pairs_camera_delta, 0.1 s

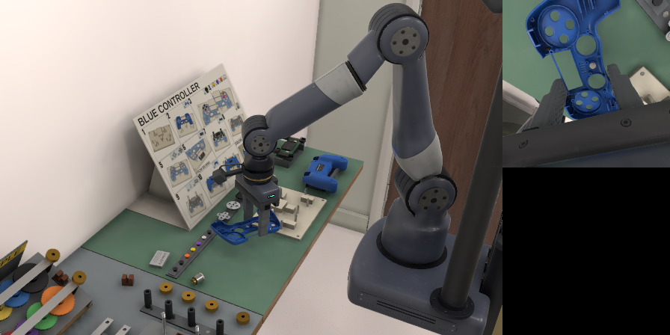R 9 126 1337, -3 86 52, -52 -45 72, 51. Base. Camera 858, 4 -86 -51

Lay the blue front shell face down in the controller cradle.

position x=+11 y=-16 z=+11 rotation rx=-0.7 ry=+18.5 rz=+11.0 grip=-8 | base forward=+0 left=+0 turn_left=+0.0
